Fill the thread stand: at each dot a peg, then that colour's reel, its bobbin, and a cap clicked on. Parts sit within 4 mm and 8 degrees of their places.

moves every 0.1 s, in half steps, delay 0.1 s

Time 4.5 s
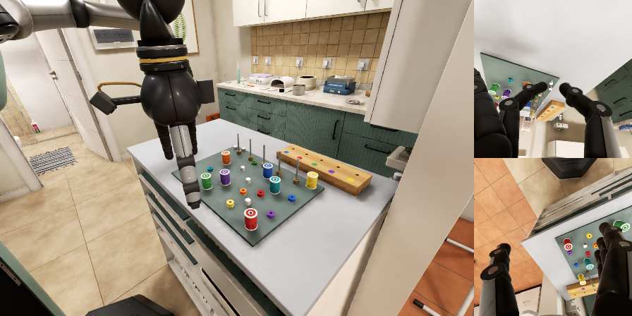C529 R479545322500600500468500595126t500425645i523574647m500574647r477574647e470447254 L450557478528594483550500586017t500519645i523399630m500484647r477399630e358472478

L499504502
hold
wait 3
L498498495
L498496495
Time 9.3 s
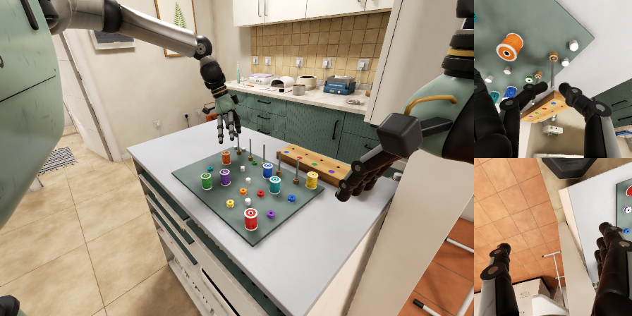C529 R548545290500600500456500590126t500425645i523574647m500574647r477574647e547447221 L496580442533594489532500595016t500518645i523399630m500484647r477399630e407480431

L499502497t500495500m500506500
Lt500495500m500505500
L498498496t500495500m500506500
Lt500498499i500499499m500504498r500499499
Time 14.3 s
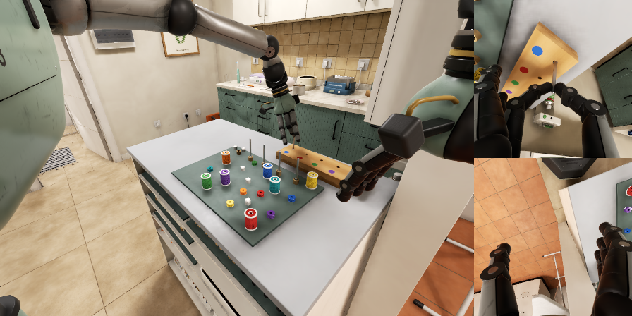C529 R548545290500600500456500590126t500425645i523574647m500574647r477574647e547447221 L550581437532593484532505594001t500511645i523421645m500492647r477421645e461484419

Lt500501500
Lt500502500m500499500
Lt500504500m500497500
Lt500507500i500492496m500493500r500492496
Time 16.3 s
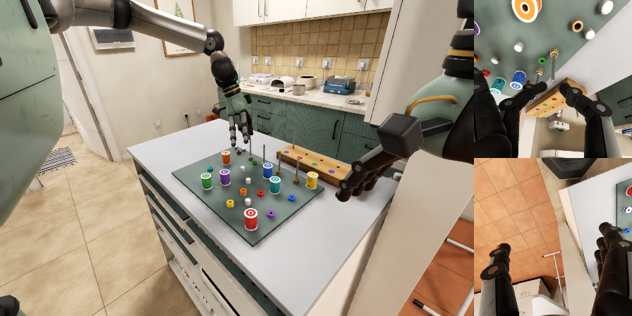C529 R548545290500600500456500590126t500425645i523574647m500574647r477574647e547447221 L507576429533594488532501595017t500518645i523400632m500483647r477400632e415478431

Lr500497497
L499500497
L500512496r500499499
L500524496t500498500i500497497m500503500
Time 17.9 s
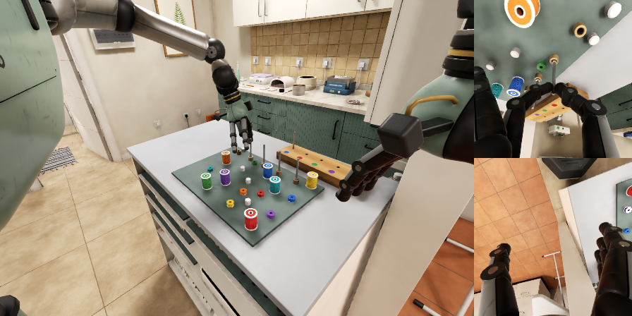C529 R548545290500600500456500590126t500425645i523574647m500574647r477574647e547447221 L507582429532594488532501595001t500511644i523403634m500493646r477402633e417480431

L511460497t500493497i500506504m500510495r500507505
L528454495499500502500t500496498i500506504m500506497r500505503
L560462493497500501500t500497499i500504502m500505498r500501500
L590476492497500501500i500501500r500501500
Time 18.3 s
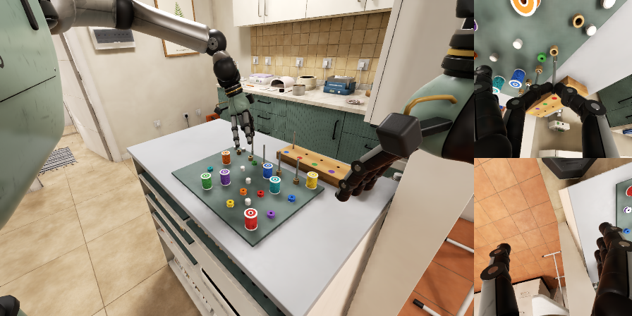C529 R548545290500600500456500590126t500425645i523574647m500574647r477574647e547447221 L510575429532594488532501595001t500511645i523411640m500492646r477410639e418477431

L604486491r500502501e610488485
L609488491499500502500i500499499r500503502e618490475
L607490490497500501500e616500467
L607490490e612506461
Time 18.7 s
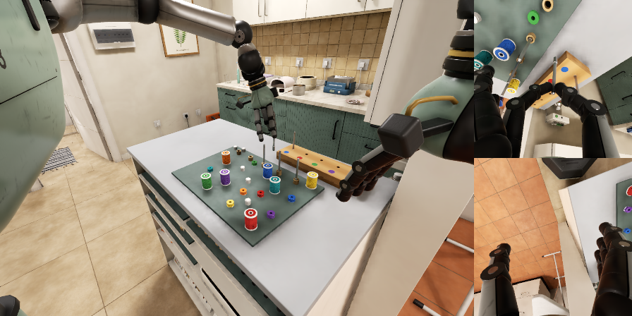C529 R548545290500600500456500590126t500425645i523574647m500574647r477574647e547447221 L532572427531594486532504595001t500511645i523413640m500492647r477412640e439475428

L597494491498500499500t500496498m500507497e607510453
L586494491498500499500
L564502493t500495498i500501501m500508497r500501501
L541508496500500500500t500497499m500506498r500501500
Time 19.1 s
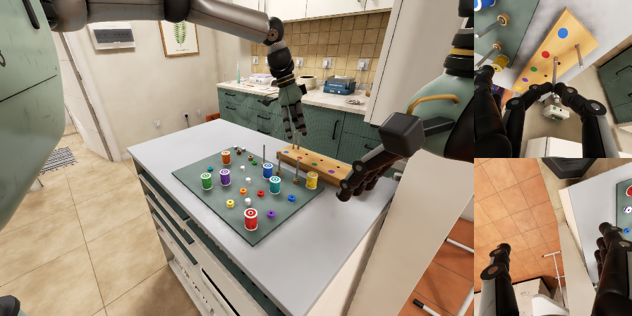C529 R548545290500600500456500590126t500425645i523574647m500574647r477574647e547447221 L551571425531594484532506595001t500511645i523413640m500492647r477413640e461476418

L519508499i500499500r500500499
Lr500499499
hold
L497496498
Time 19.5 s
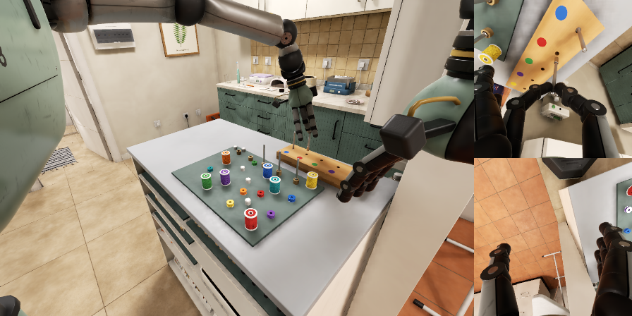C529 R548545290500600500456500590126t500425645i523574647m500574647r477574647e547447221 L560573425530594483532507594001t500511645i523413640m500492647r477414641e468478414

hold
L499506497499500497500
L498520499499500495500
L496524500
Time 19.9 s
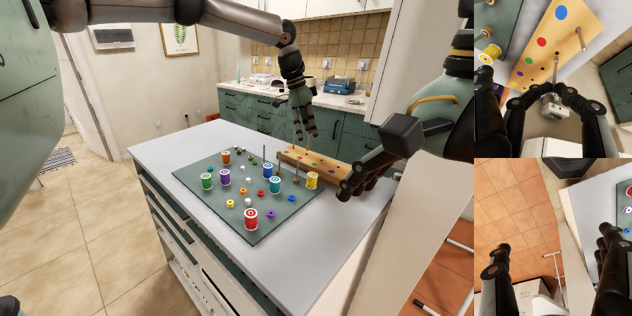C529 R548545290500600500456500590126t500425645i523574647m500574647r477574647e547447221 L560573425531593483532506594001t500511645i523412640m500492647r477412640e468479414

L496518500
L497510498
hold
Lt500496499m500506498
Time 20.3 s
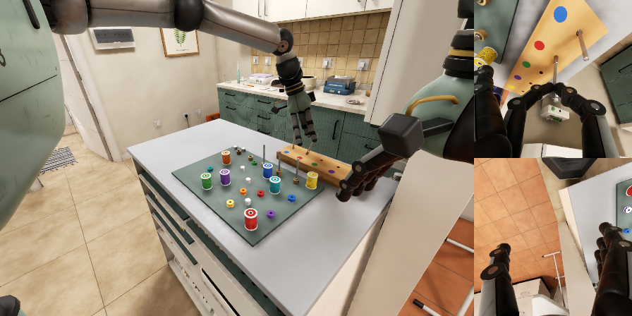C529 R548545290500600500456500590126t500425645i523574647m500574647r477574647e547447221 L560577425533593483532506594000t500510644i523412640m500495646r477412640e468482415

Lt500495498i500501500m500507497r500503502
Lt500494498i500503501m500509496r500505503
L497504498t500493497i500504502m500510495r500507504
L497512498t500493497i500506503m500511495
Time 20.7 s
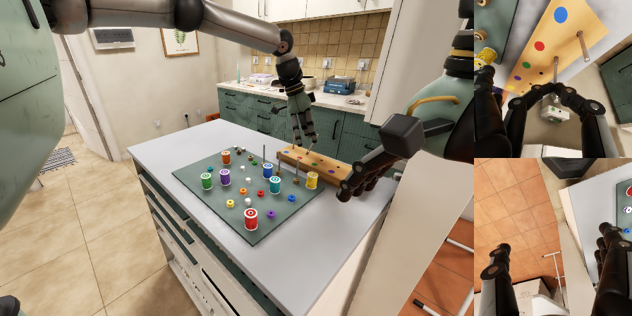C529 R548545290500600500456500590126t500425645i523574647m500574647r477574647e547447221 L560578425533593483532506594000t500509644i523414641m500496646r477415642e467482415

L499516497t500496498i500507504m500506497r500506503
L499514497t500499500i500504502m500503499r500501500
L498510496t500500499i500499499m500500499r500497498
L497506498t500504500i500488493m500495500r500487493
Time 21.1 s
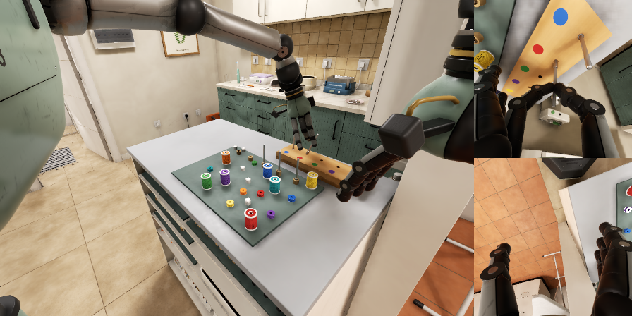C529 R548545290500600500456500590126t500425645i523574647m500574647r477574647e547447221 L560581425533593483532506594000t500509644i523420644m500495646r477420644e468484414

Lt500508500i500483490m500489500r500483490
Lt500509501i500482488m500489501
Li500488490r500490492
Li500494495r500494495
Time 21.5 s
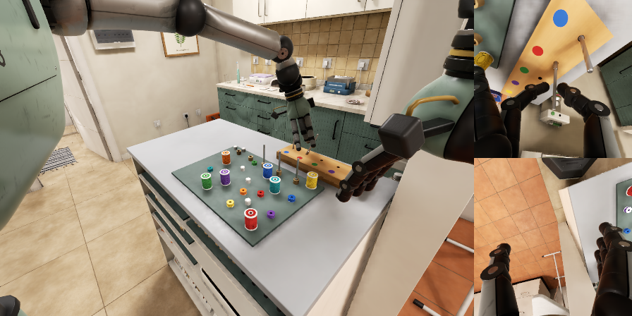C529 R548545290500600500456500590126t500425645i523574647m500574647r477574647e547447221 L560582425533593483532506594010t500515644i523404635m500487646r477405636e468485414

Lt500501500m500499500r500494495
L497490498
L497478498
L490464497i500499499
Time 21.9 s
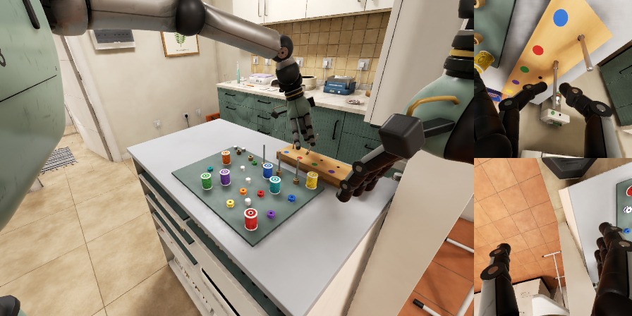C529 R548545290500600500456500590126t500425645i523574647m500574647r477574647e547447221 L560581425533593483532506594017t500518645i523398630m500484647r477398629e468484414

L479454493503500499500
L456458489
L428476482502500501500
L411490479503500502500i500498498
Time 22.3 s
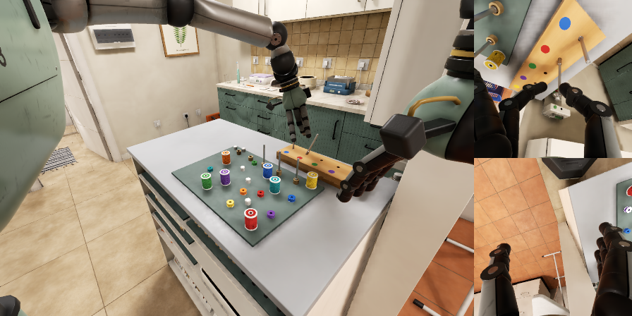C529 R548545290500600500456500590126t500425645i523574647m500574647r477574647e547447221 L555573424533593484532505595017t500518645i523399630m500484646r477397629e461479419

L409496478e421490533
L410502476503500499500e422492527
L410504476e423494523
L418506478502500501500e430500518
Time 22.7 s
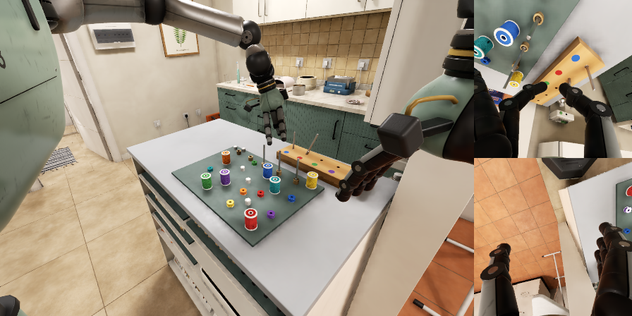C529 R548545290500600500456500590126t500425645i523574647m500574647r477574647e547447221 L533573419533593487532502595017t500518645i523399631m500484646r477397629e442476427

L429510480
L447512484502500501500
L468514491502500501500
L484514496
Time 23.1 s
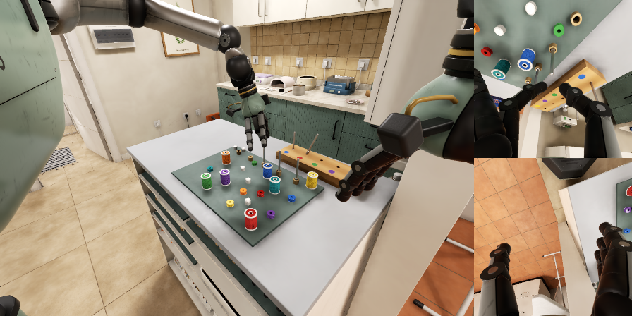C529 R548545290500600500456500590126t500425645i523574647m500574647r477574647e547447221 L520575416533594488532501595017t500518645i523399631m500484646r477397629e428477430

hold
hold
hold
hold
hold
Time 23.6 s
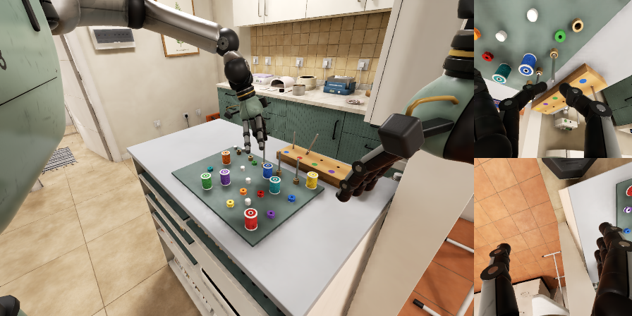C529 R548545290500600500456500590126t500425645i523574647m500574647r477574647e547447221 L519576416533594488532501595017t500518645i523399631m500484646r477397629e427478431

L500510496
L500524496t500498500i500498498m500501500
L499524497t500495500m500505500
L498518499
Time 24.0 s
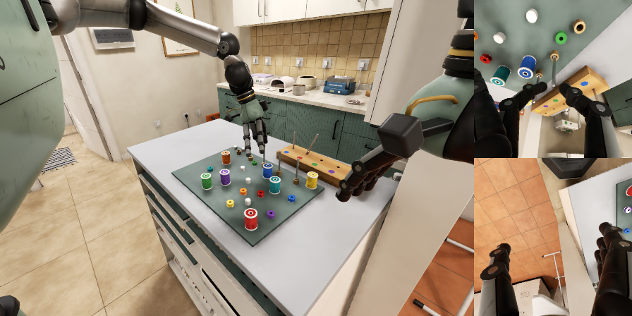C529 R548545290500600500456500590126t500425645i523574647m500574647r477574647e547447221 L519580415532594488532501595016t500518645i523399631m500484646r477397629e428479431

L498510499t500495500i500498498m500505500
Lt500495500m500505500
Lt500495500m500505500
Lt500495500m500505500
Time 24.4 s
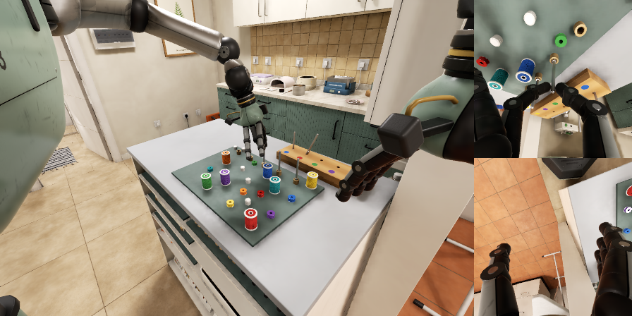C529 R548545290500600500456500590126t500425645i523574647m500574647r477574647e547447221 L519582416533594488532501595005t500512645i523400631m500490647r477397629e429480430

L499498497t500499499m500503499
Lt500496498i500499499m500508496r500501501
Lt500493496i500503502m500512493r500505504
Lt500492496i500506505m500512494r500508507
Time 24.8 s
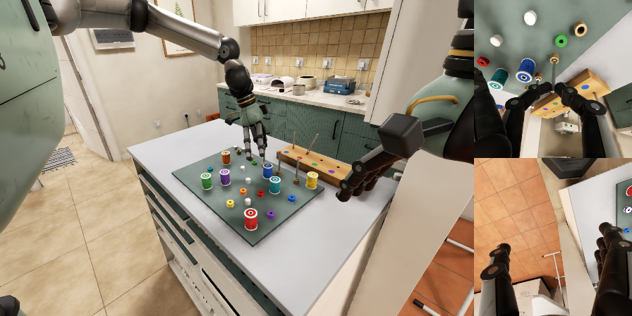C529 R548545290500600500456500590126t500425645i523574647m500574647r477574647e547447221 L519582415532594488532501595002t500511645i523400632m500492647r477398630e429480430

L499490497t500491496i500507505m500512494
L498476496i500505503m500512495r500506505
L508462498t500492497i500504502r500507505
L524456498499500502500i500506504
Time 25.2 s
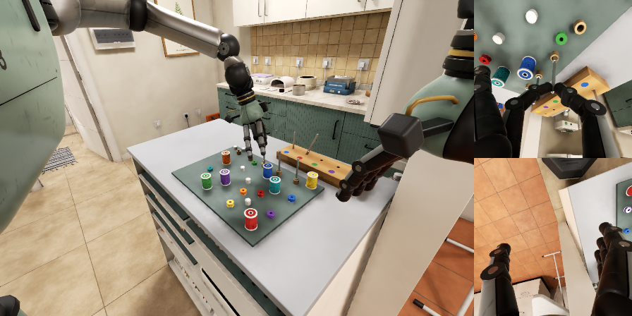C529 R548545290500600500456500590126t500425645i523574647m500574647r477574647e547447221 L519579415533594488532501595001t500510644i523409638m500492646r477406636e428479431

L551462495i500507504
L582474494497500501500i500507504r500503502e584486481
L601484493497500501500r500504502e600490474
L608488493497500501500i500504502e608498465
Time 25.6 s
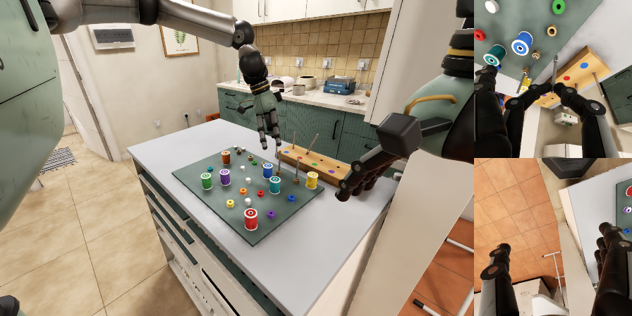C529 R548545290500600500456500590126t500425645i523574647m500574647r477574647e547447221 L533572415532594487532503595001t500510644i523416643m500492646r477411640e438476429

L606492492e607502458
L602492494498500499500i500504502r500504502
L594494494498500499500
L584496495497500501500r500505502
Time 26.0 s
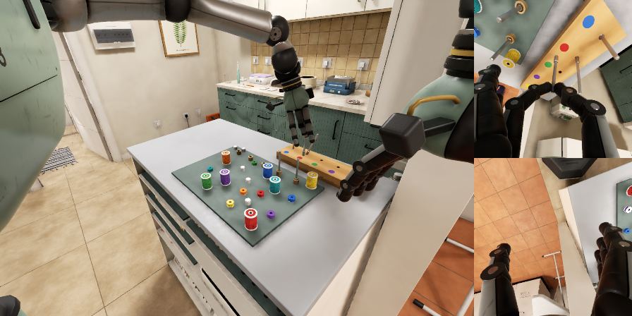C529 R548545290500600500456500590126t500425645i523574647m500574647r477574647e547447221 L556571413531594484532505595001t500510644i523420644m500491646r477416642e460476419

L565500496
L541506496i500501500r500504502
L519508499
hold
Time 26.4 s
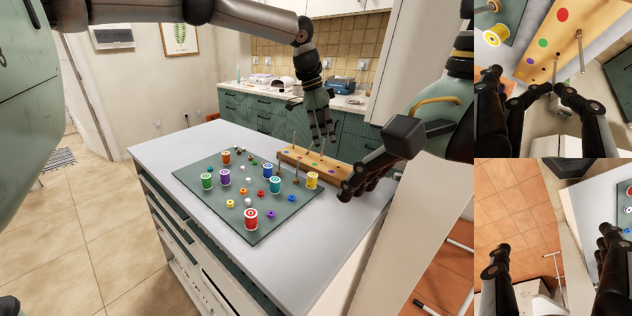C529 R548545290500600500456500590126t500425645i523574647m500574647r477574647e547447221 L569572412530594483532507595001t500510644i523422645m500491646r477420644e475479408

L497498501
hold
hold
L498510499499500497500
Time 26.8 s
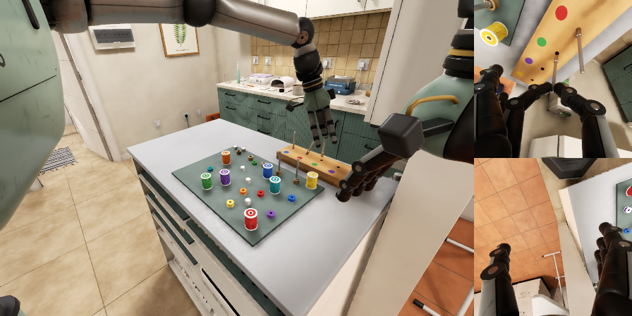C529 R548545290500600500456500590126t500425645i523574647m500574647r477574647e547447221 L569573413531594483532506595001t500510644i523422645m500491646r477422645e476480407

L498520499
L497520501
L498514499
L497506498
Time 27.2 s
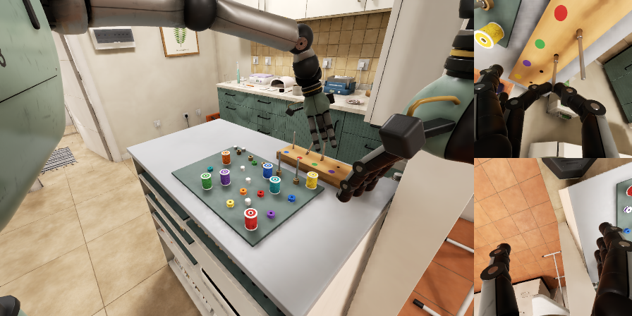C529 R548545290500600500456500590126t500425645i523574647m500574647r477574647e547447221 L570576413532593483532506595001t500510644i523422645m500491646r477422645e476482407

L497500498
hold
hold
L497506498
L497516498
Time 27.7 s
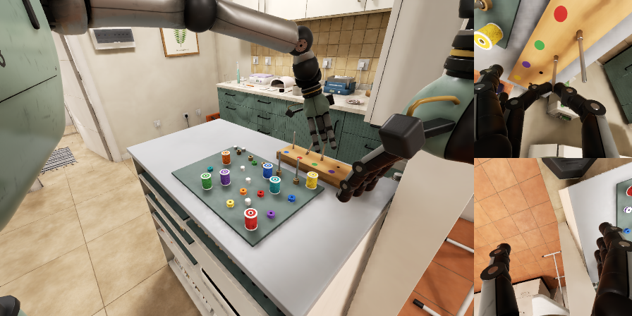C529 R548545290500600500456500590126t500425645i523574647m500574647r477574647e547447221 L570577413532593483532506595001t500510644i523422645m500491646r477422645e476483407

L497518498
L497514498t500494498m500510496
L497508498t500498499m500503499
Lt500501500m500499500
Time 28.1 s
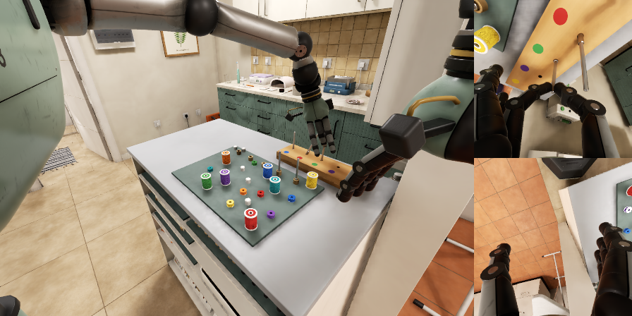C529 R548545290500600500456500590126t500425645i523574647m500574647r477574647e547447221 L570581413532593483532506595001t500510645i523422645m500491646r477422645e477485406

hold
Lt500501500m500499500
Lt500501500
Lt500503500m500497500
Lt500507500i500492496m500494500r500492496
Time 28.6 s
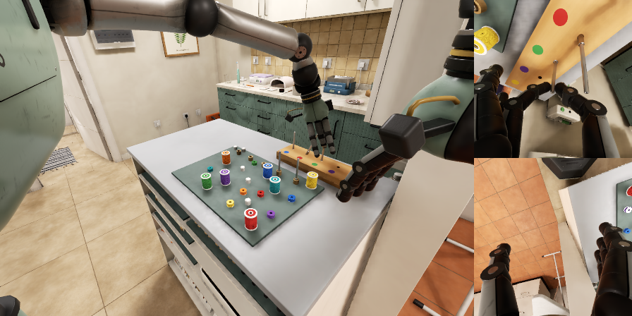C529 R548545290500600500456500590126t500425645i523574647m500574647r477574647e547447221 L570581413532593483532506595005t500512645i523422645m500489647r477422645e477485406

L497494498t500506500i500484491r500486492
L497482498t500504500i500483490r500482489
L492466498i500485490r500484489
L474456492503500499500i500490492r500489491
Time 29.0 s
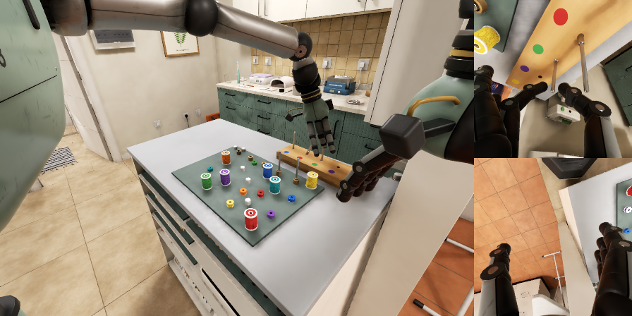C529 R548545290500600500456500590126t500425645i523574647m500574647r477574647e547447221 L570580413532593483532506595016t500517645i523409638m500484647r477410639e477485407

L451456486i500493494r500494495
L422472479503500499500r500496497
L400490473503500499500i500497498e413482556
L389500469503500499500e409488550
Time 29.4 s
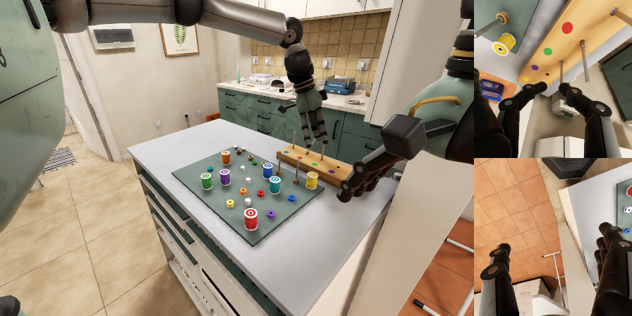C529 R548545290500600500456500590126t500425645i523574647m500574647r477574647e547447221 L560572410532593485532504595017t500518645i523399630m500483647r477398630e465478416

L393504469e414494541
L406508471502502501500r500498498
L424514475503502502500r500498498
L450516483
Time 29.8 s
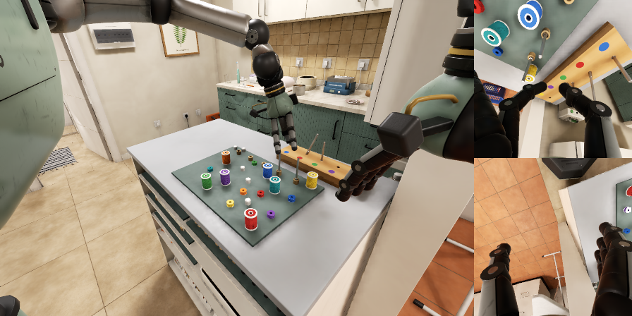C529 R548545290500600500456500590126t500425645i523574647m500574647r477574647e547447221 L538573404533594487532502595017t500518645i523397629m500483647r477399631e446476426

L471518490
L487510495500500500500
L495502497
hold
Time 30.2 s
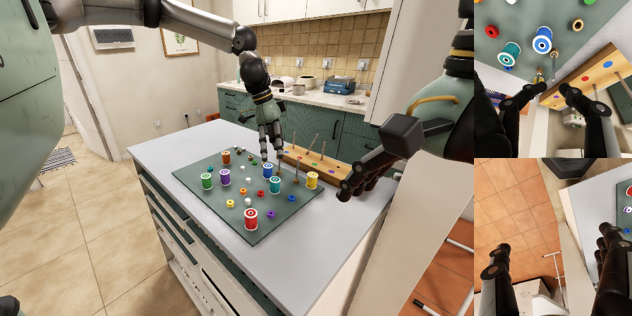C529 R548545290500600500456500590126t500425645i523574647m500574647r477574647e547447221 L530576402532594488532501595017t500518645i523397629m500483647r477399631e440478428

hold
L499510497
L501524498t500498500m500502500r500498498
L501526498t500495500m500505500
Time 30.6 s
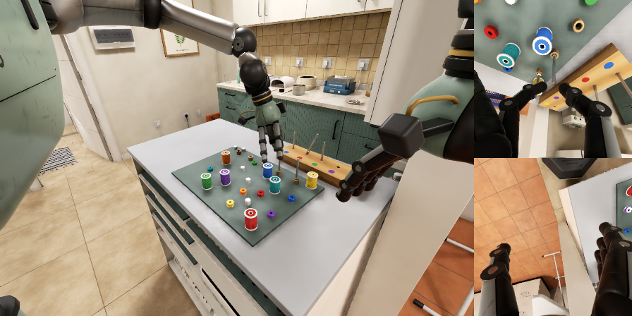C529 R548545290500600500456500590126t500425645i523574647m500574647r477574647e547447221 L530578402532594488532501595017t500518645i523397629m500483647r477399631e441478428

L498518499m500505500
L497510498t500495500m500506500
Lt500495500m500506500
Lt500495500m500506500
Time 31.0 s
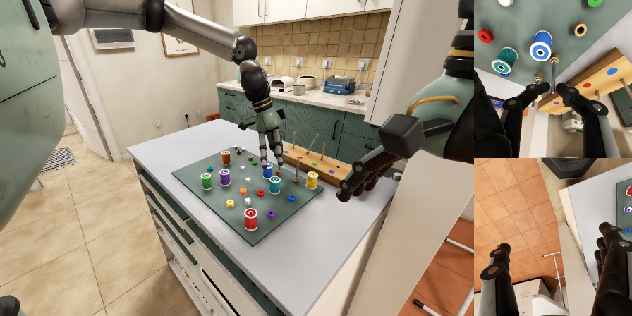C529 R548545290500600500456500590126t500425645i523574647m500574647r477574647e547447221 L530582402532594488532501595008t500513645i523397629m500488647r477400631e442481428

Lt500495500m500506500
Lt500498499m500505498r500498498
Lt500495497i500503502m500510494r500501500
L498498499t500492496i500507506m500514492r500504503
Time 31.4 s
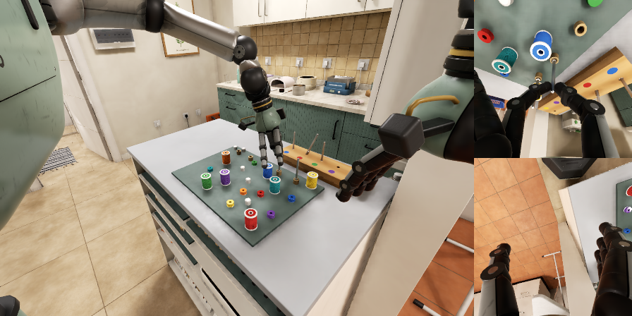C529 R548545290500600500456500590126t500425645i523574647m500574647r477574647e547447221 L530582402533594488532501595002t500511646i523397629m500491648r477400632e442481428

L498486499t500492496r500506505
L501470498t500491496i500506505m500513494r500505504
L515458497i500506505r500503502
L534454497497500501500i500507505r500503502
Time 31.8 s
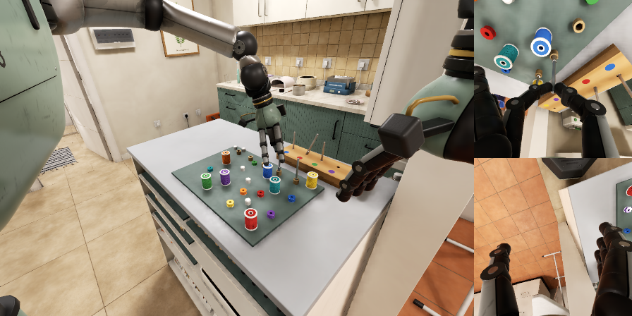C529 R548545290500600500456500590126t500425645i523574647m500574647r477574647e547447221 L531578402533594488532501595001t500511645i523405635m500492646r477408638e441480428

L564464497e561484477
L590480496497500501500r500503502e586488466
L601488496497500501500i500504502
L602490494497500501500
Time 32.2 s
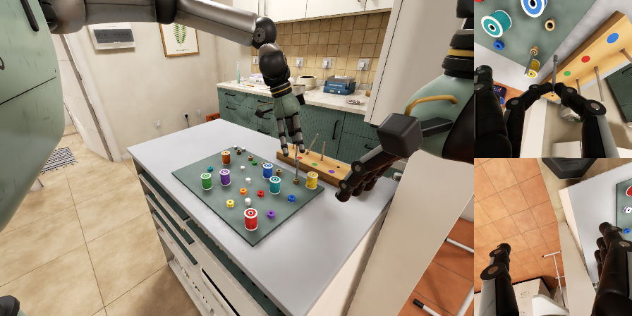C529 R548545290500600500456500590126t500425645i523574647m500574647r477574647e547447221 L544572402532594486532503595001t500511645i523410639m500492646r477411640e452476423

L600492495i500504502
L597492496500500500500i500505503
L587494497497500501500
L571498497i500505502
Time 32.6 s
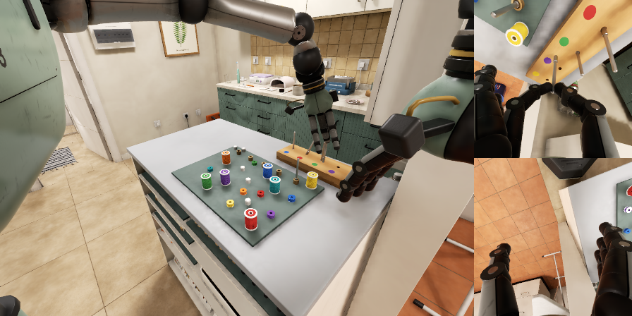C529 R548545290500600500456500590126t500425645i523574647m500574647r477574647e547447221 L569571401531594484532505594001t500511645i523416642m500492646r477413641e472478411

L549504498
L531508499
L512504500i500503501
L500500500
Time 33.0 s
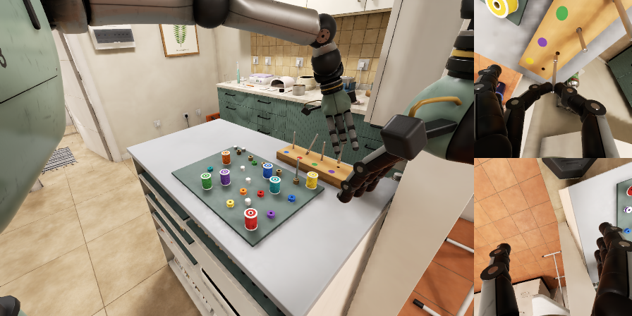C529 R548545290500600500456500590126t500425645i523574647m500574647r477574647e547447221 L579572400530594483532506594001t500511645i523420644m500492646r477413641e484481398

hold
hold
hold
hold
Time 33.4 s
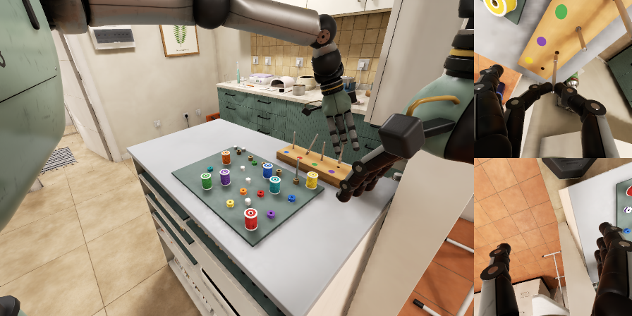C529 R548545290500600500456500590126t500425645i523574647m500574647r477574647e547447221 L579572400531594484532506594001t500511645i523422645m500492646r477413641e485482398

L496510500
L495520501501500498500
L496522500
L496514500
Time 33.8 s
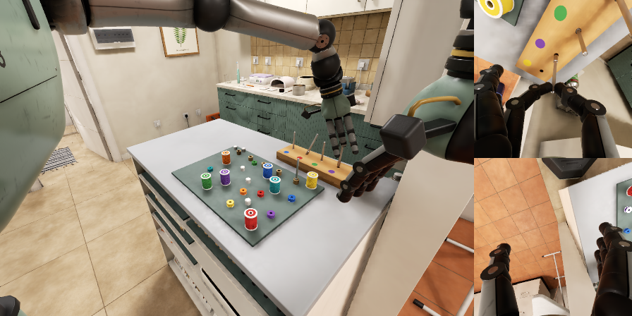C529 R548545290500600500456500590126t500425645i523574647m500574647r477574647e547447221 L579575401531594484532505595001t500511645i523422645m500492646r477413641e485483398

L497506498
hold
hold
hold
hold
